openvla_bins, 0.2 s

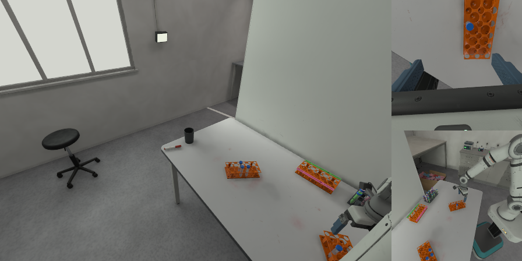R 536 348 567, 0 82 57, 98 10 -14, 110. Base. Camera 873, 0 -82 -57

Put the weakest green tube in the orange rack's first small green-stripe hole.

128 128 128 128 128 128 255 159 127 114
